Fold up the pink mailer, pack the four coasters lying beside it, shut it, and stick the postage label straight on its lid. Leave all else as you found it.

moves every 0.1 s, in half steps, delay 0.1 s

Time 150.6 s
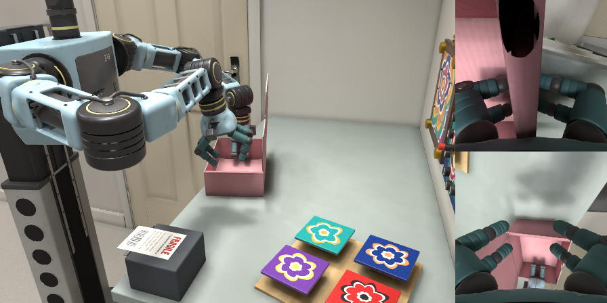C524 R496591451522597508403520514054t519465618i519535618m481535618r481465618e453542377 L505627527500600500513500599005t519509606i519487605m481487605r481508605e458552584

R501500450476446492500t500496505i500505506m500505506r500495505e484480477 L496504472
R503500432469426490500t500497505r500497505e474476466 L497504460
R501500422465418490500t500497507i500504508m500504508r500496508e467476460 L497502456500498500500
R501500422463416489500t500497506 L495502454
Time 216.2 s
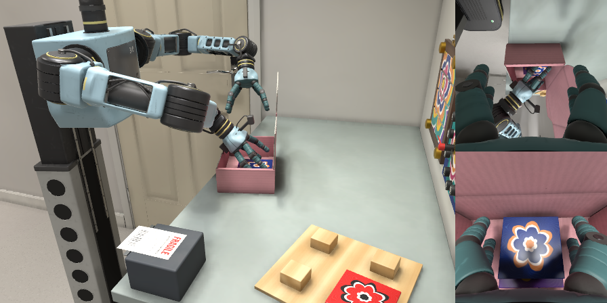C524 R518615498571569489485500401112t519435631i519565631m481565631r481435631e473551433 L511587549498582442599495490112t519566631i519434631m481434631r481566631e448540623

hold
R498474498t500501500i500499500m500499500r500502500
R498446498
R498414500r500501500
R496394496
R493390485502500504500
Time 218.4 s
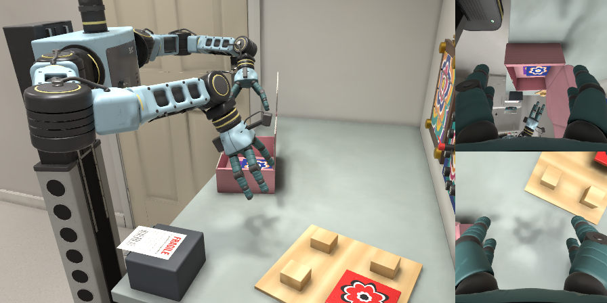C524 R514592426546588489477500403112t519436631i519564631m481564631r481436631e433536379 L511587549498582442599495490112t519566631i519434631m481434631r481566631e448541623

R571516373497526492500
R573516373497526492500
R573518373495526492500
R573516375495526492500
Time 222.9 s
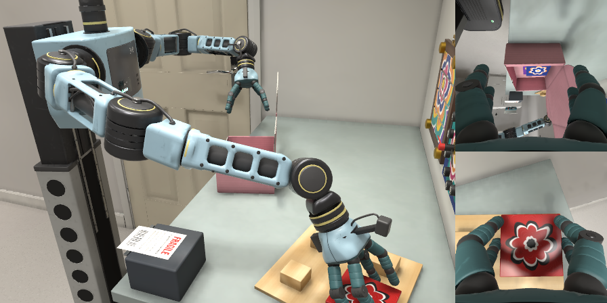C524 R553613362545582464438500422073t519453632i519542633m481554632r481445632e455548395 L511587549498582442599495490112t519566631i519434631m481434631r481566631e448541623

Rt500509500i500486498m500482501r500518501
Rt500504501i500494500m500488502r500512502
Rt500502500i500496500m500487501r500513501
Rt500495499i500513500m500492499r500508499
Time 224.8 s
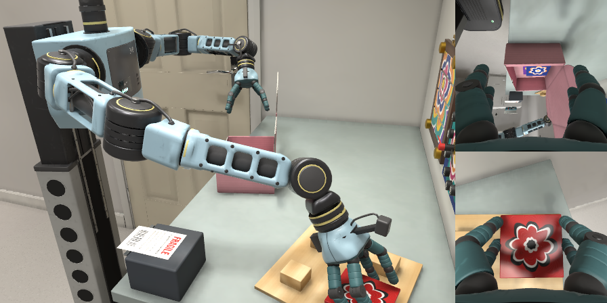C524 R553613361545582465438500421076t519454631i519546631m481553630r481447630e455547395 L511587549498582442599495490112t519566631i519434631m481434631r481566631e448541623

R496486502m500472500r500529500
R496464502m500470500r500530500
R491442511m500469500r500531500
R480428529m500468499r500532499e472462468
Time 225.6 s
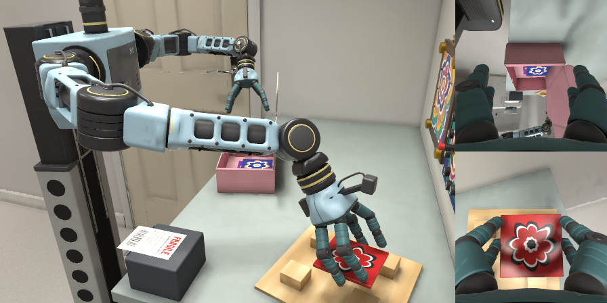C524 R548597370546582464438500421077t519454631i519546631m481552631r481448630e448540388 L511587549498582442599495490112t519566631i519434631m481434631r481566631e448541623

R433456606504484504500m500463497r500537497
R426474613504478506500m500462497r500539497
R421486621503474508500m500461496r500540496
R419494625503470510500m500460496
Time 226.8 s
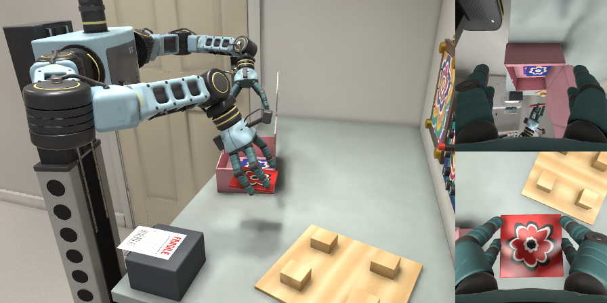C524 R512590430547587488477499403077t519454631i519546631m481552631r481448631e434535379 L511587549498582442599495490112t519566631i519434631m481434631r481566631e449540623

R476500645502488500500m500453493
R492498648500492496500r500548493e609498574
R502498646500496494500m500452493
R508498643500498494500
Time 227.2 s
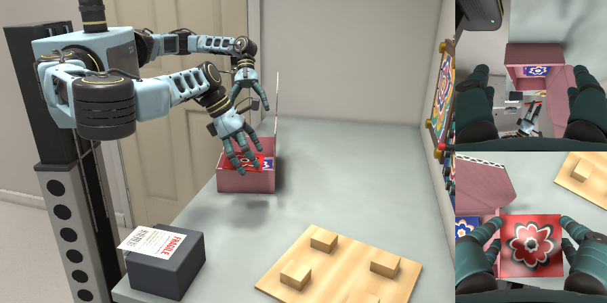C524 R509590454548587492484499401077t519454631i519546631m481552631r481448631e448535387 L511587549498582443599495490112t519566631i519434631m481434631r481566631e449540623

R509500637500498494500
R511500629501498492500
R514500619501500492500
R516500611501500490500
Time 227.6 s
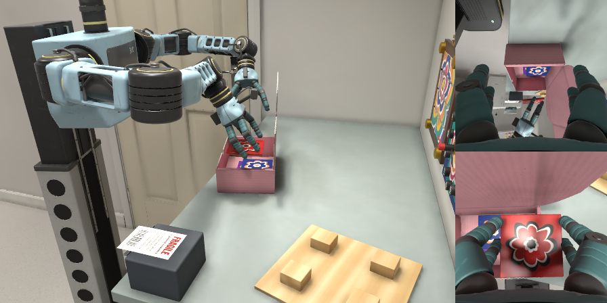C524 R511590477551585491484499401077t519454631i519546631m481552631r481448631e465536405 L511587549498582442599495490112t519566631i519434631m481434631r481566631e449540623

R519502606501500490500
R517502603501498490500
R514502583
R508500551
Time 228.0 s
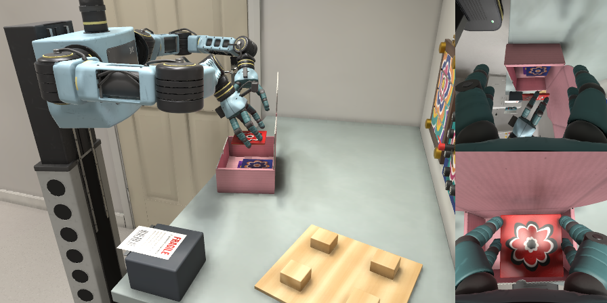C524 R514590495555583491484500401077t519454631i519546631m481552631r481448631e473537422 L511587549498582442599495490112t519566631i519434631m481434631r481566631e448540623

hold
R500498502500500498500
hold
hold
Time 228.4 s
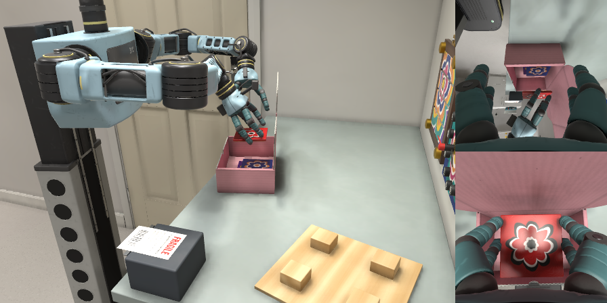C524 R515591499556582491484500401077t519454631i519546631m481552631r481448631e475538429 L511587549498582442599495490112t519566631i519434631m481434631r481566631e449540623

hold
R498524498
R498550498
R498574496
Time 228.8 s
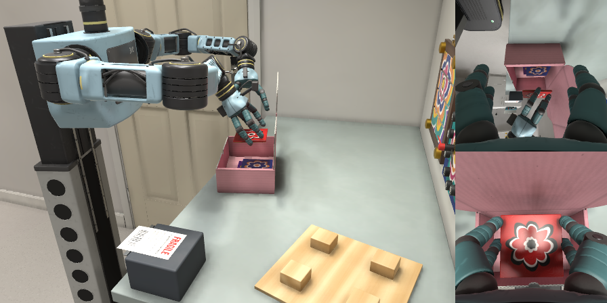C524 R515593500557582491484500401077t519454631i519546631m481552631r481448631e475538429 L511587549498582442599495490112t519566631i519434631m481434631r481566631e448540623

R498580498
R498580498
R496574498
R496560498
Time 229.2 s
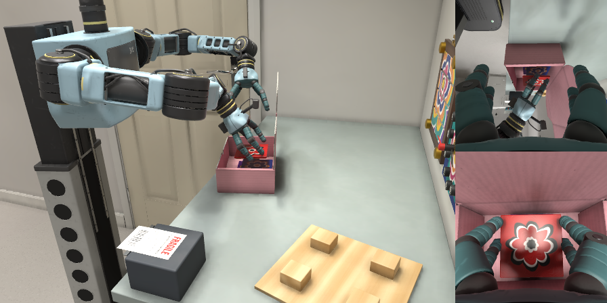C524 R516606499557582490484500401077t519454631i519546631m481552631r481448631e474544430 L511587549498582442599495490112t519566631i519434631m481434631r481566631e448540623

R496544498t500497500i500503500m500455494r500545494
R496526498
R498512500t500494500i500505500m500457496r500543496
hold
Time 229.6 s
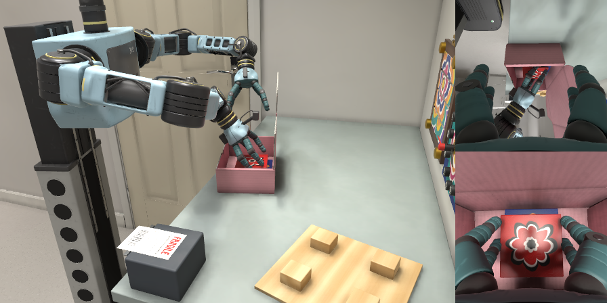C524 R516613499557582491484500401081t519451631i519548631m481552631r481448631e474548431 L511587549498582442599495490112t519566631i519434631m481434631r481566631e448540623

Ri500503500
Rm500458497r500542497
Rt500497501i500504500m500460499r500540499
Rm500461499r500539499
Rt500498500
Rm500462498r500538498
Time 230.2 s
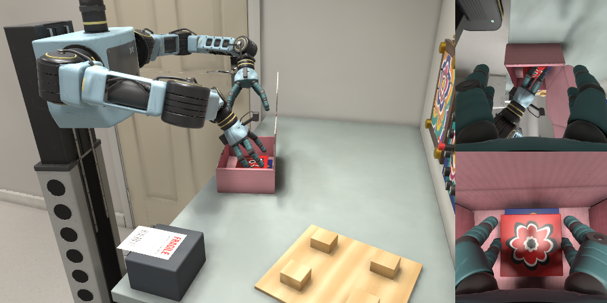C524 R516614499557582491484500401093t519445632i519554631m481552632r481448632e474549431 L511587549498582442599495490112t519566631i519434631m481434631r481566631e448540623

Rt500496499i500504499m500465500r500535500
Ri500504500m500467501r500533501
Rt500497500m500468501r500532501
Rm500469500r500531500
Rt500497500i500504500m500473502r500527502
Rt500497500i500503500m500475502r500525502
Rm500477503r500523503
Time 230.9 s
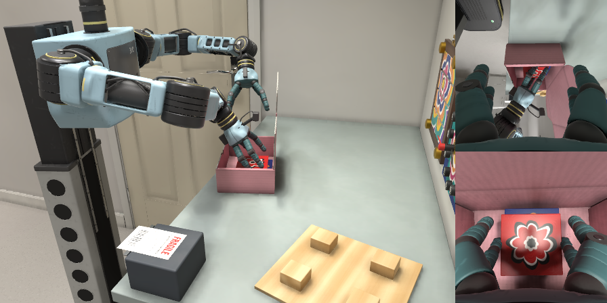C524 R516614499557582491484500401105t519440631i519560631m481553633r481447633e474549431 L511587549498582442599495490112t519566631i519434631m481434631r481566631e448540623

Rm500478502r500522502
Rt500497500i500503500m500483504r500517504
Rm500485503r500514503
Rm500488503r500512503
Ri500501500m500490502r500510502
Rm500492502r500508502
Rm500494501r500505501
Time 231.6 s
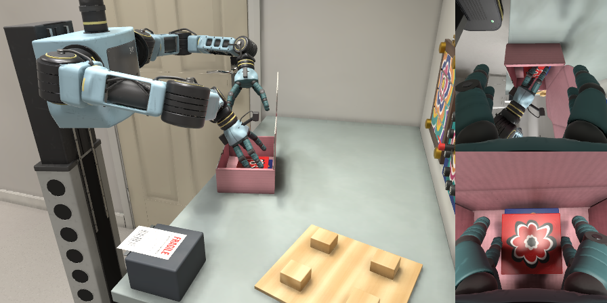C524 R516614499557582491484500401112t519435631i519565631m481554635r481447635e474549431 L511587549498582442599495490112t519566631i519434631m481434631r481566631e449540623

Rm500496501r500503500
Rm500498500r500501500
Rm500499500r500499499
Rm500501499r500497499
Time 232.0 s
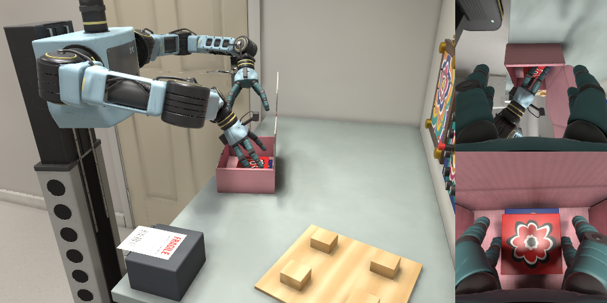C524 R516614499557582491484500401112t519435631i519565631m481555635r481445635e474549431 L511587549498582442599495490112t519566631i519434631m481434631r481566631e449540623

Rm500503499r500496498
Rm500505498r500494498
Rm500508498r500493498
R498500496m500507497r500494498
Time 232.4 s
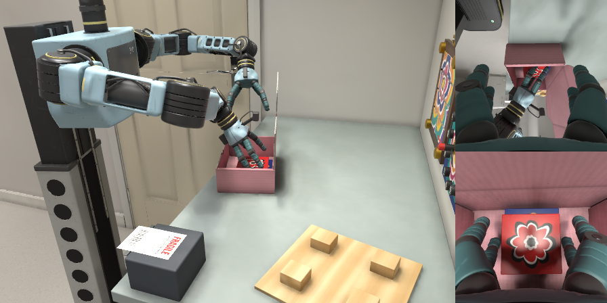C524 R516614499557582491484500401112t519435631i519565631m481557634r481442633e474548431 L511587549498582442599495490112t519566631i519434631m481434631r481566631e448540623

Rm500505498
R498500496m500503499
hold
Rr500499500
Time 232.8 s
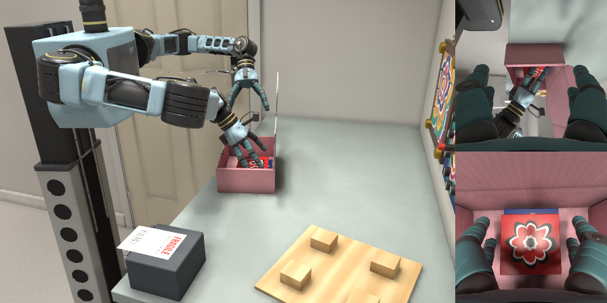C524 R516614499557582491484500401112t519435631i519565631m481564631r481436631e474549431 L511587549498582442599495490112t519566631i519434631m481434631r481566631e449540623

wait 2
R496474498t500501500i500499500m500499500r500501500 Lt500498500i500503501m500503501r500497501
R496448498 Lt500494502i500509503m500509503r500490503
R498414498m500499500 Lt500495500i500505500m500505500r500495500
R498396496502500500500t500501500m500499500r500501500 Lt500491499i500509499m500509499r500491499
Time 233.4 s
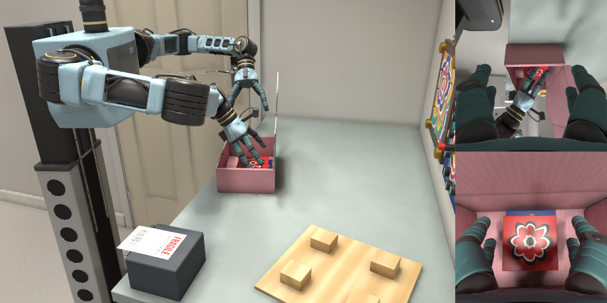C524 R515609499557582491484500401112t519436631i519564631m481564631r481436631e474547430 L511587549498582442599495490108t519563632i519438633m481438633r481561632e449540623

R493398485504500502500t500505502i500494502m500494502r500506502 Lt500492498i500507498m500507498r500493498
R488414475508500503500t500505500i500495500m500496500r500504500 Lt500499500i500502500m500503500r500497500
R481438461514498505500t500505500r500504500 Lt500493501i500511501m500512501r500488501
R478458448518498507500t500508499i500492499m500493499r500508499 Lt500491500i500508500m500509500r500491500
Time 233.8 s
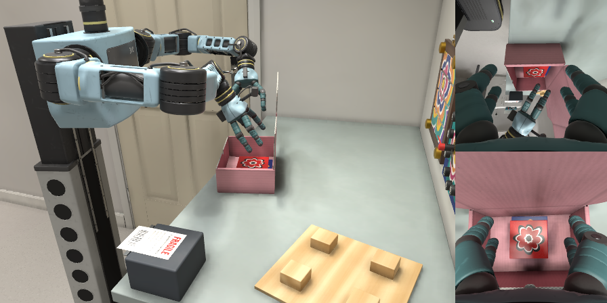C524 R514593497556583494485503401103t519441632i519559632m481560632r481440632e474540426 L511587549498582442599495490095t519556631i519445632m481445632r481555631e448540623

R472474436521498510500t500501500i500498500m500498500r500502500 Lt500490499i500509499m500509499r500491499
R469486432523498512500t500505501i500492501m500491501r500508501 Lt500491499i500507499m500505499r500494499
R467492428525496512500t500505500i500492500m500492500r500507500 Lt500496500i500507499
R467496428527496512500t500511499i500490499m500490499r500509499 Lt500495500i500508499m500504500r500495500
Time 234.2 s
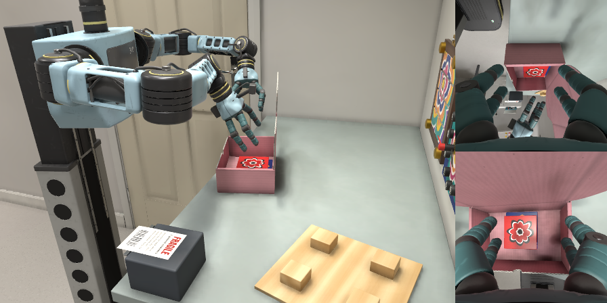C524 R510589487551586505486514402091t519446632i519553632m481554632r481446632e468538411 L511587549498582442599495490072t519544631i519455632m481455631r481544631e448540623

R467496426527496512500t500510499i500491499m500491499r500508499 Lt500495500i500504500m500505500r500495500
R467496426525498512500t500511499i500490499m500490499r500509499 Lt500490500i500505500m500510500r500490500
R465496425525498512500t500511500i500489500m500489500r500511500 Lt500495500i500505500m500510500r500495500
R467496428525498512500t500510500i500488500m500488500r500512500 Lt500491500i500511500m500509500r500490500
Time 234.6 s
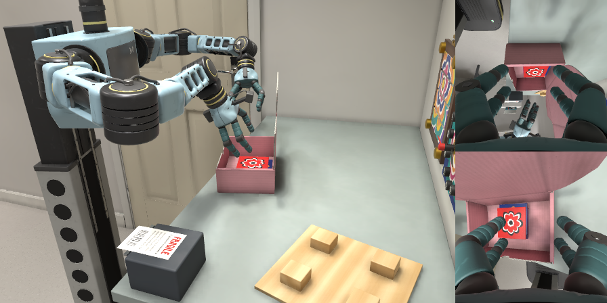C524 R505588475545587520486528405067t519459631i519542631m481542631r481457631e456540394 L511587549498582442599495490058t519536631i519462631m481462631r481537631e448540623

R467496428527496512500i500489500m500488500r500512500 Lt500495500i500510500m500505500r500495500
R467496428527496512500t500510500i500491500m500488500r500512500 Lt500490500i500509500m500510500r500490500
R467496426525496512500i500493500m500493500 Lt500495500m500505500r500495500
R469496430523496512500t500504500i500494499m500495499r500505499 Lt500495500i500505500m500506500r500495500
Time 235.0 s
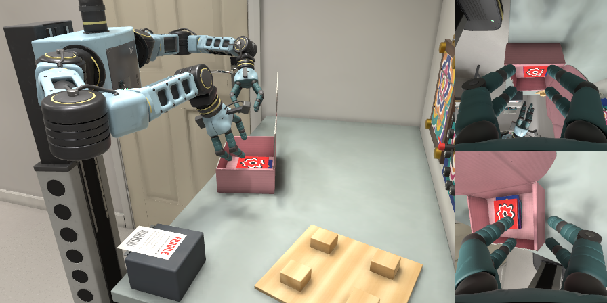C524 R499588463539586534486542410043t519471631i519530631m481529631r481470631e438540382 L511587549498582442599495490039t519527631i519472631m481471631r481529631e448540623

R477496450518498507500t500504500i500496500m500495500r500505500 Li500503499m500503499
Rt500502500i500497499m500496499r500504499 Lt500494499i500508498m500509498r500491498
Rt500506499i500491498m500490498r500510498 Lt500498500i500502500m500503500r500497500
Rt500502500i500497500m500497500r500503500 Lt500496499i500507499m500507499r500493499
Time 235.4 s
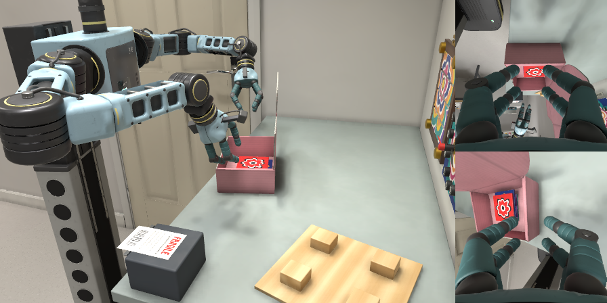C524 R496587456535584542485550414034t519475631i519525631m481524631r481476631e425539376 L511587549498582442599495490028t519522631i519478630m481478630r481523631e449540623

Rt500505499i500492499m500492498r500508498 Lt500501501i500499501m500498501r500501501
Rt500499501i500502501m500503501r500497501 Lt500501500
Li500497501
Lt500501500
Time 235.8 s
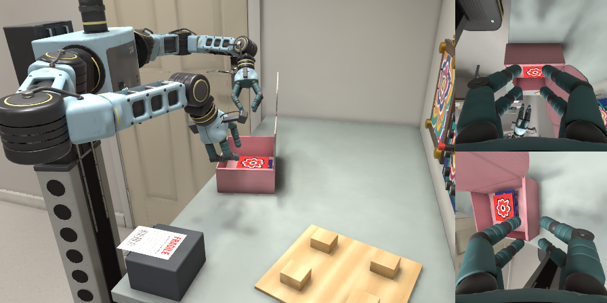C524 R496587456535584542485550414026t519478631i519520630m481519630r481480630e425539376 L511587549498582442599495490028t519522631i519478631m481478631r481522631e449540623

R498500500 Lr500501500
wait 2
R496496500e502488500 L498494500
R496484500e502480500 L498484500e502484498
R498466500e502464500 L498466500e502468498
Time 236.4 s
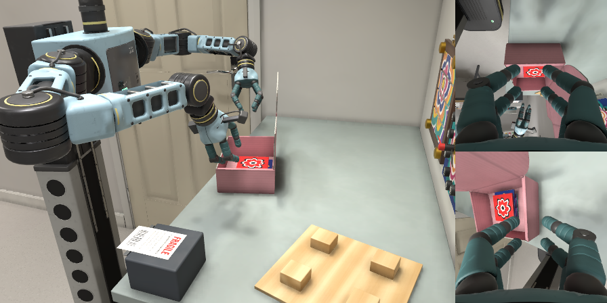C524 R496587456535584542485549414030t519477631i519523631m481522631r481477631e425538376 L511587549498582442599495490029t519523631i519477631m481477631r481523631e449540623

R498450500e502450500 L496450500e502450498
R498436500e504440500 L496434500e502442498
R498432500e502440500 L496432500e502440500
R498438500e502446500 L498438500e502446498
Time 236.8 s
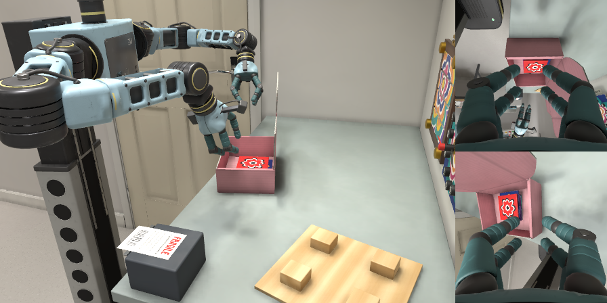C524 R496580456535584542485549414030t519477631i519523631m481522631r481477631e425531376 L511580549498582442599495490029t519523631i519477631m481477631r481523631e448533623

R498442500e502448500 L498442500e504448498
R498448500e502450500 L498448498e504452498
R498454500e502454500 L498454498e502456498
R498458500e502456500 L498458500e502456498
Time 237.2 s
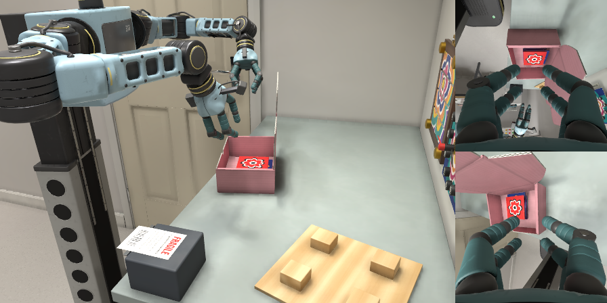C524 R496570456535584542485549414030t519477631i519523631m481522631r481477631e425522376 L511570549498582442599495490029t519523631i519477631m481477631r481523631e449524623

R498466500e502458500 L498466500e502456498
hold
hold
hold
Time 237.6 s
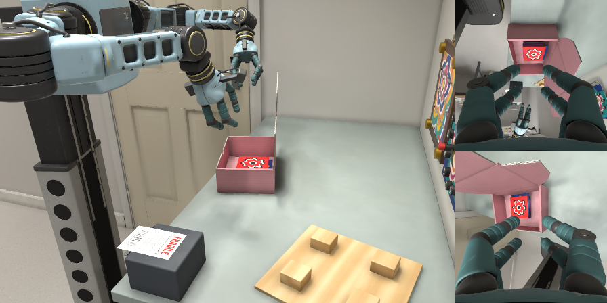C524 R496564456535584542485549414030t519477631i519523631m481522631r481477631e425515376 L511564549498582442599495490029t519523631i519477631m481477631r481523631e449517623

hold
R515496489508488501500 L504496500499520484500
R530494478514476501500 L510496501496542466500
R542494471518466499500 L514496501495558454500
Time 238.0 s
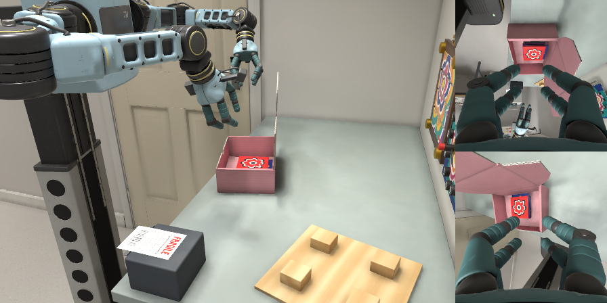C524 R496564456534583543486550415030t519477631i519523631m481522631r481477631e425515376 L512564549498582442599493487029t519523631i519477631m481477631r481523631e449517623

R544496471518462495500 L516498501495564450500
R540496477515462491500 L516498503496564448500
R535496482509462485500 L516496503496566448500
R529498488503464482500 L516496503494566447500
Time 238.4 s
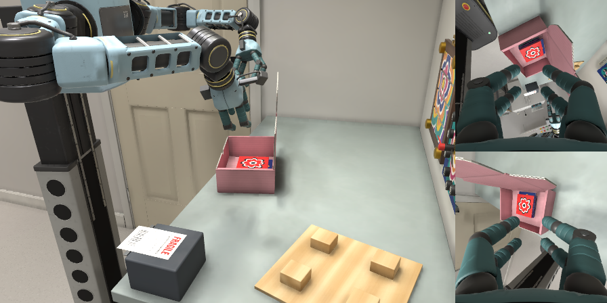C524 R503563451524578558504558419030t519477631i519523631m481522631r481477631e426516377 L515564549500580440583467456029t519523631i519477631m481477631r481523631e449517623

R527500492501464480500 L516496501494566447500
R524502494498464478500 L516498501494566447500
R522502496498464478500 L518498501496564448500
R520502495496464476500 L518498501496566448500
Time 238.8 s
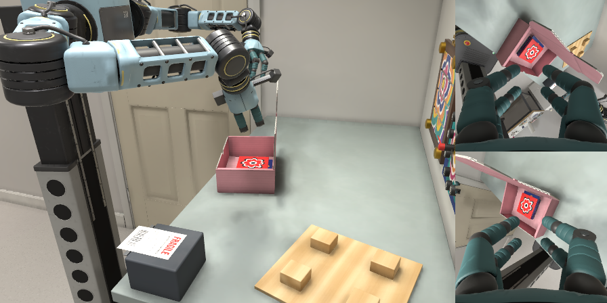C524 R508563450519575563527558423030t519477631i519523631m481522631r481477631e430518378 L518563549501578437548445432029t519523631i519477631m481477631r481523631e451519622

R520502497496464476500 L518498499496566448500
R518502497496466474500 L518498497495566450500
R518504499494466474500 L520498495497566450500
R518504499494466474500 L522500496497568450500
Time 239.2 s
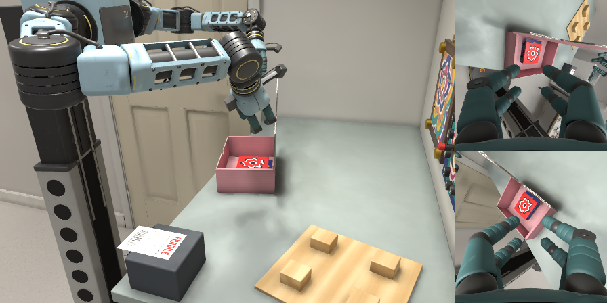C524 R512564449516574566550551430030t519477631i519523631m481522631r481477631e434519380 L521563549500576435501435424029t519523631i519477631m481477631r481523631e453520620

R518502499494464474500 L523500494499568450500
R518502499494464474500 L525500492499568452500
R516502501494464474500 L527500490499568452500e538508473
R516504501494466474500 L527502488501568452500
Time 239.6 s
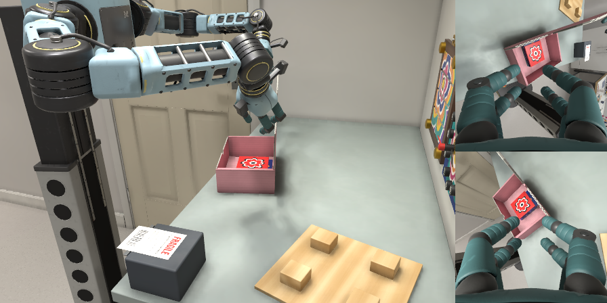C524 R516565449514574566571539441030t519477631i519523631m481522631r481477631e438521382 L525563549496576435454441433029t519523631i519477631m481477631r481523631e458523617

R516504501494466474500e525502514 L529502486503568452500
R518504499492466473500 L529502484505568452500
R516502499492464473500 L531502482505570452500
R518502499494466474500 L529502482505570452500
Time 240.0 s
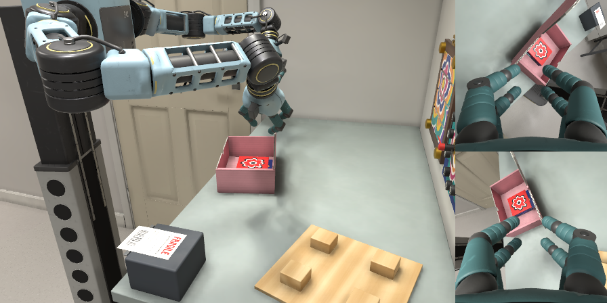C524 R519565449512574566586526456030t519477631i519523631m481522631r481477631e441522384 L530564547492579439419459459029t519523631i519477631m481477631r481523631e465524612

R518502501494466474500 L529502482505570454500
R516502501494466474500 L529502484505568454500
R516502501494466474500 L529502484505566456500
R510502499495476482500 L519500489502546468500
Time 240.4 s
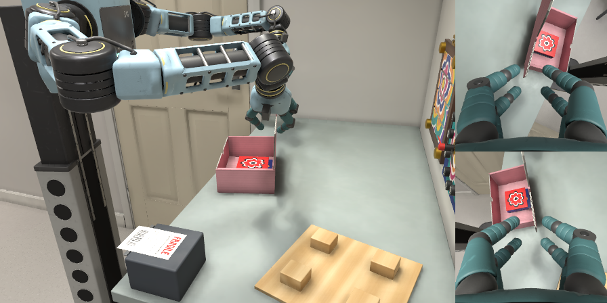C524 R522566449510575565596510474030t519477631i519523631m481522631r481477631e445523386 L536564544490583445401484495029t519523631i519477631m481477631r481523631e471525605

L509500493501526482500
hold
L498498500
hold
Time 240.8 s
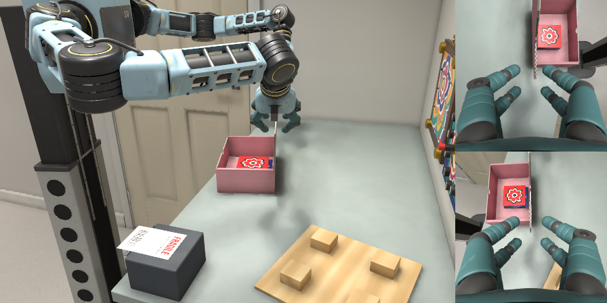C524 R524566449509576565599502484030t519477631i519523631m481522631r481477631e446523387 L539565542490585448401498516029t519523631i519477631m481477631r481523631e474525602

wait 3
R498498502
hold
hold
R501512512t500501500i500499500r500501500 L495514492500498500500t500499500i500501500m500501500r500499500
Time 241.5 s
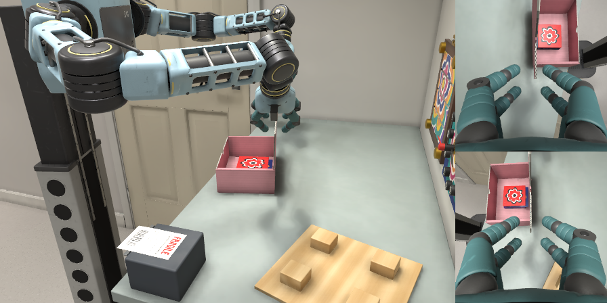C524 R524566449509576565599502484030t519477631i519523631m481522631r481477631e446523387 L539565542490585448401498516029t519523631i519477631m481477631r481523631e474525602

R502524522i500499500m500499500 L491528483500496500500m500502500r500498500
R504536532t500505499i500495499m500494499r500506499 L488540475500494500500t500496499i500507498m500507498r500493498
R506540534t500502500i500498500m500498500r500502500 L488544473500494500500t500499500i500501500m500501500r500499500
R506540534t500505499i500495499m500494499r500506499 L488544473500494500500t500496499i500506498m500506498r500494498
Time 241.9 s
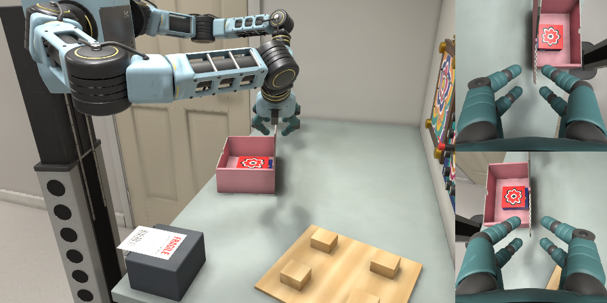C524 R524570453509576565599502484025t519480631i519520630m481520631r481480631e448525389 L538569539491585448401498514024t519521631i519480631m481480631r481520631e474527602

R504538534500502500500t500501500i500499500m500499500r500501500 L488544473500494500500t500498501i500500501m500501501r500499501
R502534530t500504499i500495499m500495499r500505499 L488538477t500496499i500506498m500507498r500493498
R502526524t500499501i500502501m500501501r500499501 L489530481500496500500t500501501i500499501m500499501r500501501
R501516514t500499501i500501501 L493518487t500501500
